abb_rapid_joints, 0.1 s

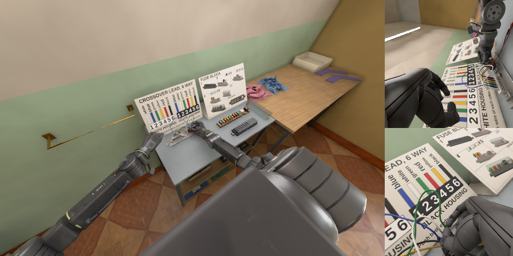R joints 5 29 -12 66 29 9 82, 581 -349 57, 77 58 -28, 60 -80 0, 0, tips 15 31 91, 16 45 93, 5 37 58, -9 34 52, -18 33 47. L joints 41 21 -76 95 -17 -21 27, 525 -107 172, 72 -29 -63, -9 86 -50, 6, tips 15 -26 90, 15 -53 92, 5 -37 62, -8 -34 56, -18 -33 49. Torso joints 834. Base. Head -34 50. Camera 118 -45 700, 53 -36 -77, -56 -83 0
T_ROB_R: MoveAbsJ [4.9,28.7,-12.0,66.4,29.0,8.7,82.5], vmax, fine, tool0;
T_ROB_R: g_MoveTo 0.0;
T_ROB_R: Set_thumb [14.5,31.3,91.4];
T_ROB_R: Set_index [15.6,45.4,92.6];
T_ROB_R: Set_middle [5.4,36.9,58.3];
T_ROB_R: Set_ring [-8.5,34.1,52.0];
T_ROB_R: Set_little [-18.3,33.0,46.9];
T_ROB_L: MoveAbsJ [41.5,21.5,-75.8,95.1,-17.2,-20.8,27.1], vmax, fine, tool0;
T_ROB_L: g_MoveTo 6.3;
T_ROB_L: Set_thumb [14.6,-26.1,90.3];
T_ROB_L: Set_index [14.9,-53.1,91.8];
T_ROB_L: Set_middle [5.2,-36.7,62.1];
T_ROB_L: Set_ring [-8.2,-33.9,55.6];
T_ROB_L: Set_little [-18.2,-33.4,49.4];
Set_torso [833.9];
Set_base [0.0,0.0,0.0];
Set_head [-34.1,50.0];

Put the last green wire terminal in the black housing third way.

T_ROB_R: MoveAbsJ [4.2,28.5,-10.6,68.8,28.9,6.9,81.8], vmax, fine, tool0;
T_ROB_R: Set_thumb [14.6,34.6,89.4];
T_ROB_R: Set_index [16.7,41.9,90.9];
T_ROB_R: Set_middle [5.3,36.9,59.9];
T_ROB_R: Set_ring [-8.5,34.4,53.4];
T_ROB_R: Set_little [-17.9,33.4,47.9];
T_ROB_L: MoveAbsJ [41.4,21.5,-75.8,95.2,-17.2,-20.9,27.1], vmax, fine, tool0;
T_ROB_L: g_MoveTo 6.8;
T_ROB_L: Set_thumb [14.7,-26.1,90.7];
T_ROB_L: Set_index [14.8,-52.6,91.9];
T_ROB_L: Set_middle [5.2,-36.8,62.3];
T_ROB_L: Set_ring [-8.2,-34.2,55.6];
T_ROB_L: Set_little [-17.6,-33.5,48.7];
Set_base [0.1,0.2,0.0];
Set_head [-33.9,50.0];
